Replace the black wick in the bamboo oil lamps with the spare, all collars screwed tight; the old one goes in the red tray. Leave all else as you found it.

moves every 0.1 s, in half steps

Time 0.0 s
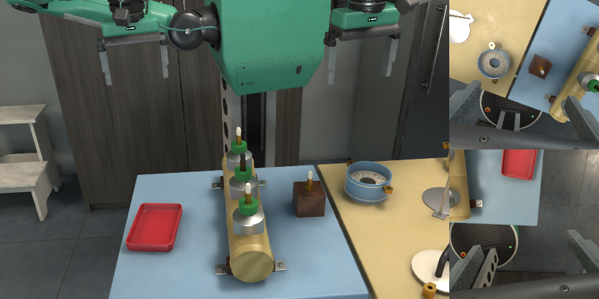C530 R451582474500600500403500474110e379541531 L563575447500600500404500473110e633534506

R501498503 L501498503500500500460
L493502501500504500460
L478510499500508500466
L460522497500514500500
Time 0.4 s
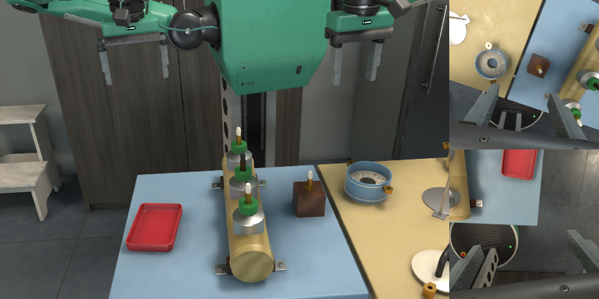C530 R451582474500600500403500474110e379541531 L560576447500600500403500476064e632534505

L439530495500520500500
L425538491500526500500
L419542490499530502500
L416544492499530502500
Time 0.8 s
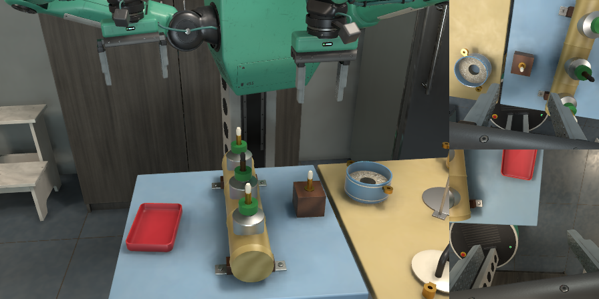C530 R451582473500600501403500474110e379541531 L545584445500600501400500495064e620539498

L416546492498530499500e427522472
L416546492498530499500
L418548492499530502500
L419550490499530502500
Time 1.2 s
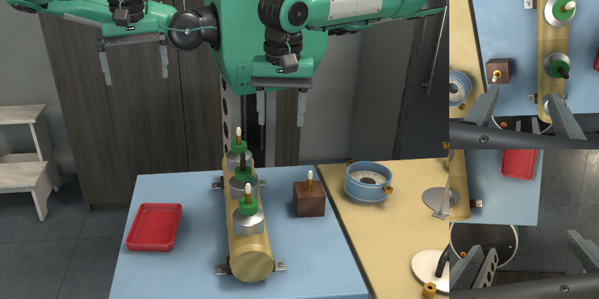C530 R451582474500600500403500474110e379541531 L524596442500600501402500520064e604545492

L423552490499530502500
L431548493499526502500
L445546495498522499500
L464538497498518499500
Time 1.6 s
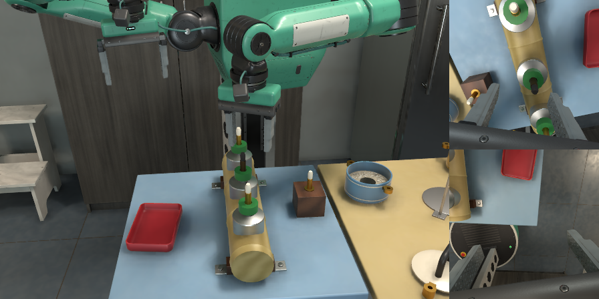C530 R451582473500600500403500474110e379540531 L509607440501600501408500539064e589553489

L480528500499512502500
L493516501499506502500
hold
hold
hold
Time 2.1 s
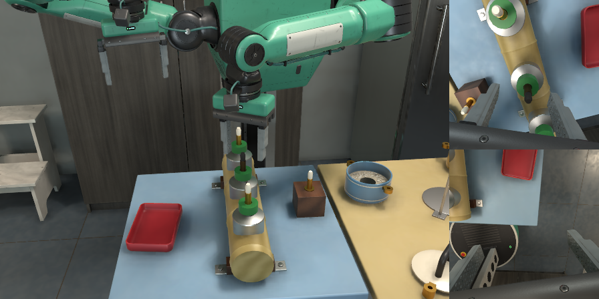C530 R451582474500600501403500474110e379540531 L508611439500600500409500542064e587555488

hold
L503496503
L505496504
hold
hold
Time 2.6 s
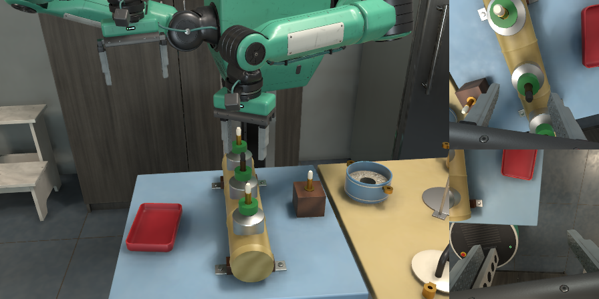C530 R451582474500600501403500474110e379540531 L508610440500600500409500542064e587555488

L500498504500502500485
L499506508500506500500
L497518512500512500500
L496534514500520500500
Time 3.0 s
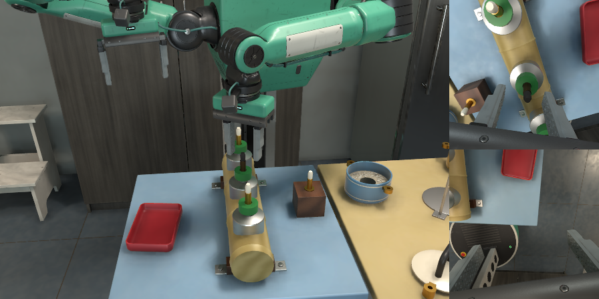C530 R451582474500600501403500474110e379540531 L507612441500600500412500547049e587556488

L497546512500526500500
L498548510500528500500
L501542507500526500500
L502532505500518500500
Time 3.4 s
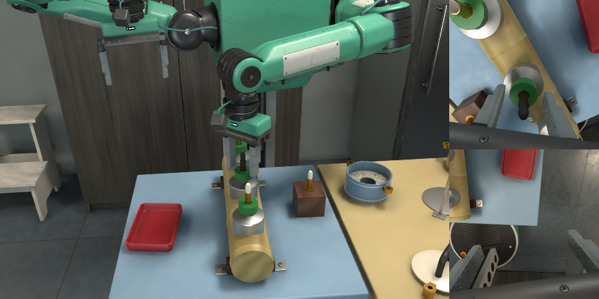C530 R451582473500600501403500474110e379540531 L507622442500600501421500562049e588562487

L501520503499510502500
L501508503499506502500
hold
hold
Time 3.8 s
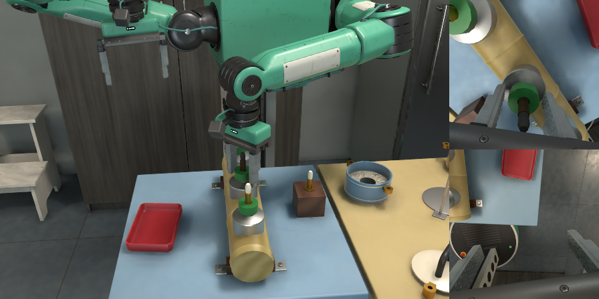C530 R451582474500600501403500474110e379540531 L507626442500600500426499568049e588564487

L501498503498500499477
hold
L501496503500500500500
hold
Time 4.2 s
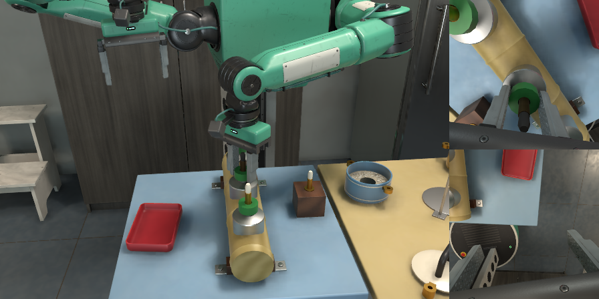C530 R451582473500600501403500474110e379540531 L507626442500600500426500567036e588564487

hold
hold
L500496504500474500500
L500496504500444500500
L500496504500420500500e495490502
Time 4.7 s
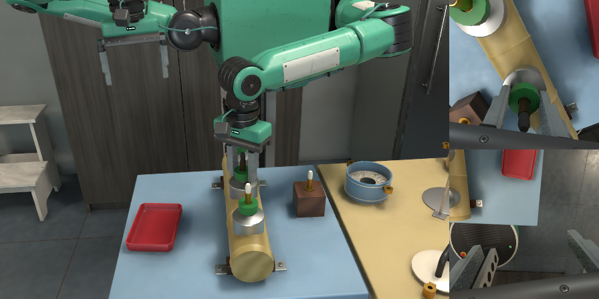C530 R451582473500600501403500474110e379541531 L507626442500600500414500551036e588563487

L500496504500404500500
L498496504500396500500
L498496504500394500500
L498496504500396500500e494488504
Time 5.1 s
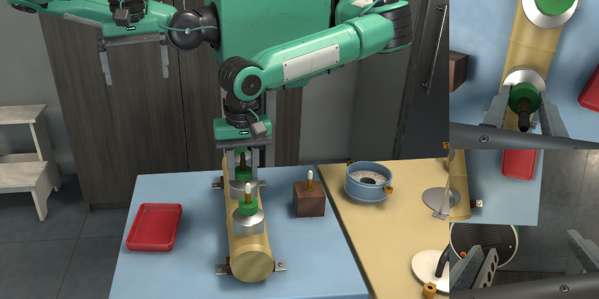C530 R451582473500600500403500474110e379541531 L507626442500600500401500488036e588561487

L498496504500396500500
L498496504500394500500
L499496502500394500500e489484504
L499496502500396500500
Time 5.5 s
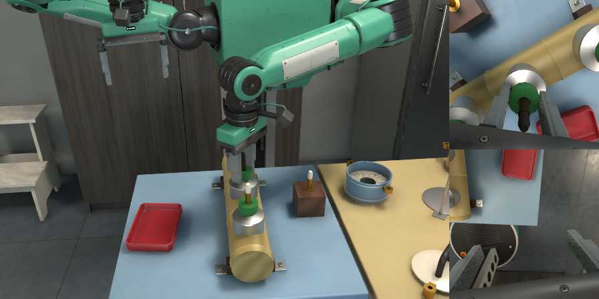C530 R451582474500600500403500474110e379541531 L507626442500600500447500415036e587557488

L499496502500396500500
L499496502500394500500
L499496502500394500500
L499496502500396500500
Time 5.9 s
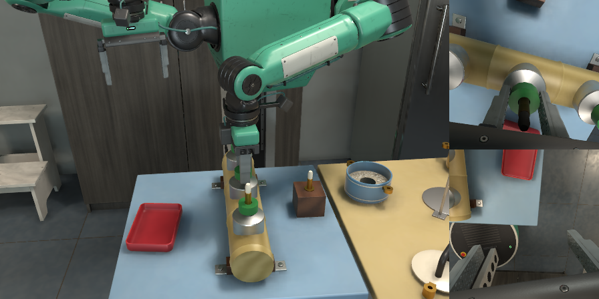C530 R451582474500600501403500474110e379541531 L507625442500600500513500401036e585554489

L499496502500396500500e486476507
L499496502499394502500
L499496502500394500500
L499496502500396500500
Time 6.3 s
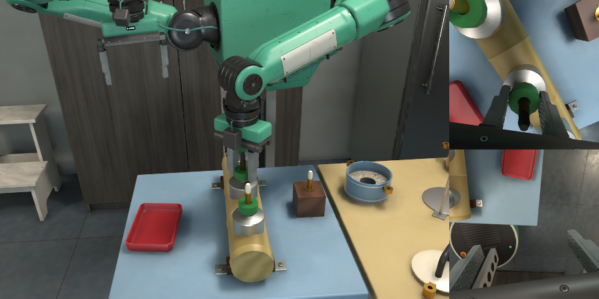C530 R451582474500600500403500474110e379541531 L507625442500600501586500448036e583549490

L499496502498396499500
L499496502498394499500
L499496502498394499500
L501496503500396500500
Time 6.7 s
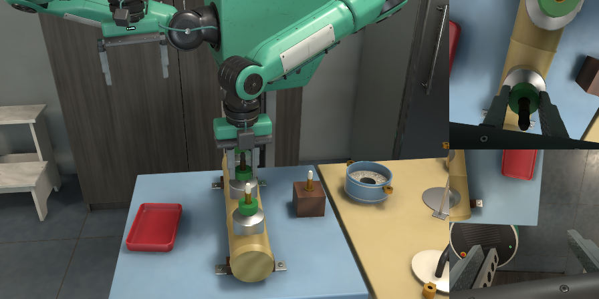C530 R451582474500600501403500474110e379541531 L507625442500600500597500525036e581544492

L501496503500396500500e490494502
L501496503500396500500
L501496503500396500500e496506498
L501496503500396500500
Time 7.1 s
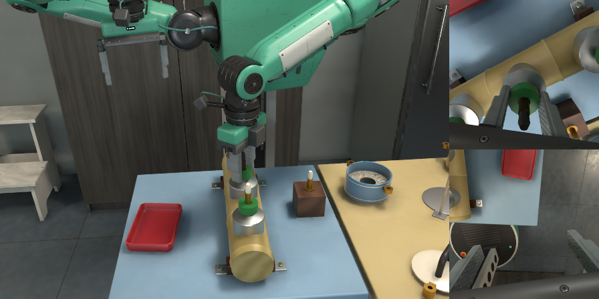C530 R451582474500600500403500474110e379540531 L507625442500600500550500587036e580542492

L501496503500400500500
L501496503500414500500
L501496503500434500513
L501496503500462500500
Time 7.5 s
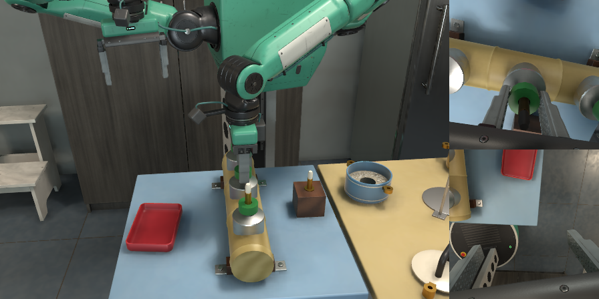C530 R451582474500600501403500474110e379540531 L507625442500600500493500600037e578539494

hold
hold
L501498503500506500500
L501498503500528500500
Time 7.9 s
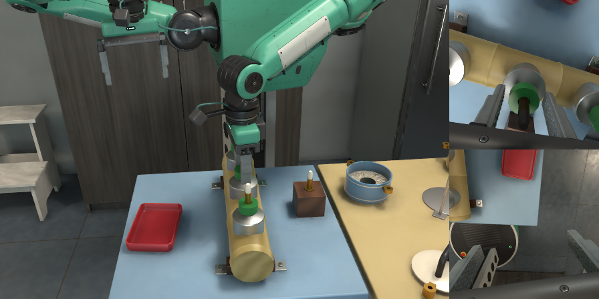C530 R451582474500600501403500474110e379540531 L507625442500600500483500599049e578539494

L501498503500554500500
L504498502500580500500
L504498502500598500500
L501498503500606500500
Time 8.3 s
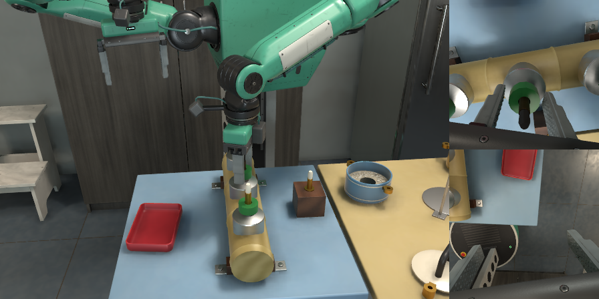C530 R451582474500600501403500474110e379540531 L507625442500600500539500592049e581543492

L499500502500608500500
L501498503500606500500
L501498503499606502500
L501498503499606502500
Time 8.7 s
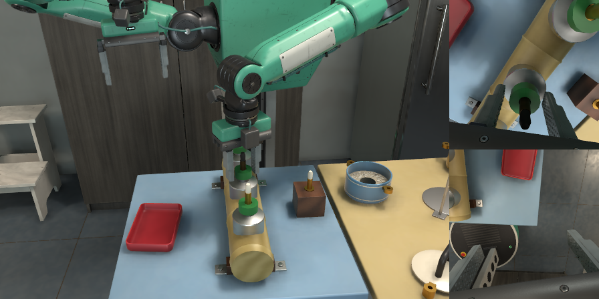C530 R451582474500600501403500474110e379540531 L507625442500600500594500535049e583548490

L501498503500606500500
L501498503500608500500
L501498503500608500500
L503498503499606502500
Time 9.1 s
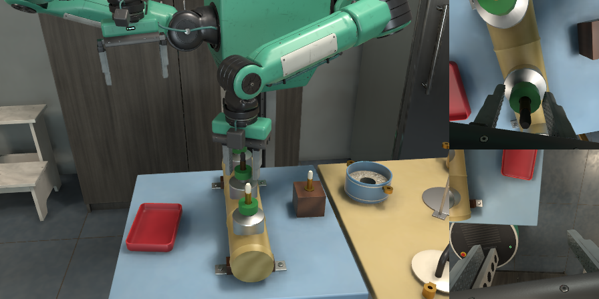C530 R451582473500600501403500474110e379540531 L507625442500600501589500455049e585553489

L501498503499606502500
L501498503500608500500
L501498503500608500500
L501498503500606500500
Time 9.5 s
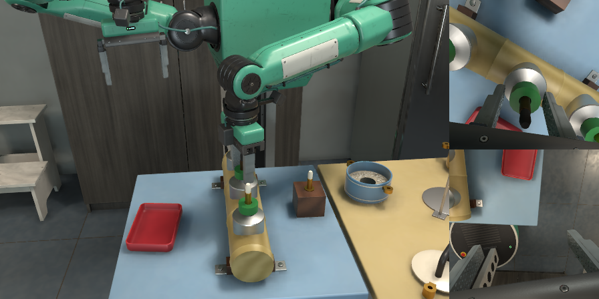C530 R451582474500600501403500474110e379540531 L507625442500600500529500404049e587557488

L502498501500606500500
L501498503499608502500
L501498503499608502500
L501498503500606500500
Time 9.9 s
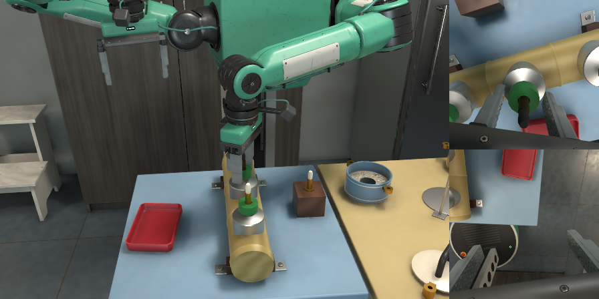C530 R451582473500600501403500474110e379540531 L507625442500600500459500409049e588561487

L501498503500606500500
L501498503500608500500
L503498503498608499500
L501498503500606500500
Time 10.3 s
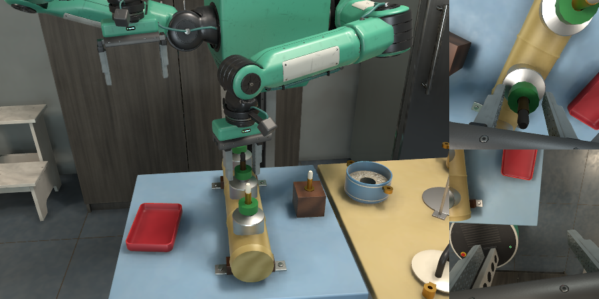C530 R451582474500600501403500474110e379540531 L507625442500600500405500467049e588563487

L501498503500604500500
L501498503500590500500
L501498503500568500500
L501498503500538500500
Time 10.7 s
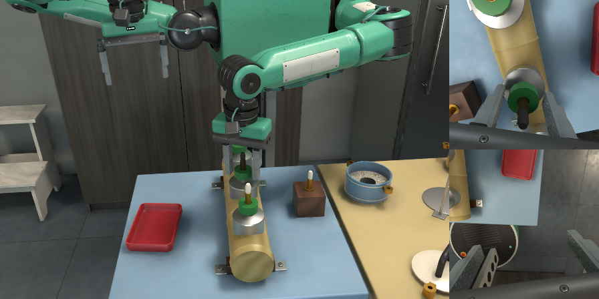C530 R451582474500600501403500474110e379540531 L507625442500600500407500538049e588565487

hold
hold
L501498503500500500477
hold
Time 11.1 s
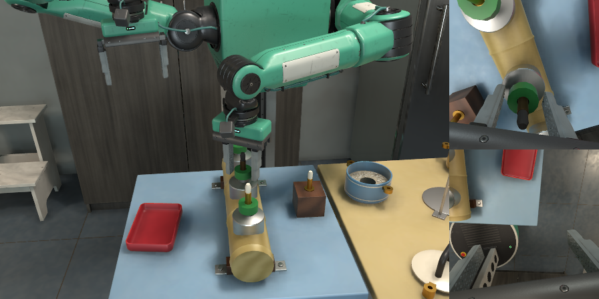C530 R451582474500600501403500474110e379540531 L507625442500600500412500547046e588565487

hold
hold
hold
hold
L501496503499472502500
